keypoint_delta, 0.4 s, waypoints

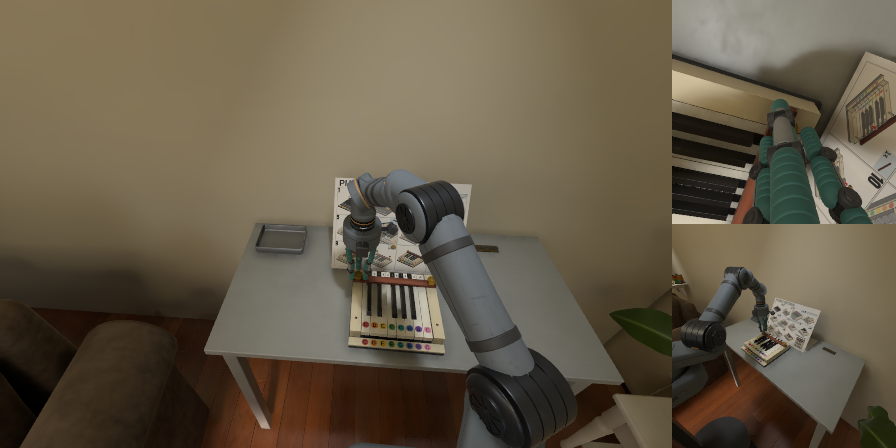R 68 720 589, 0 100 1, -84 0 54, 31. Base. Camera 799, 0 67 75, 100 0 0

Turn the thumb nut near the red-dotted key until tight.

R499500500492500505509501494 B500500500
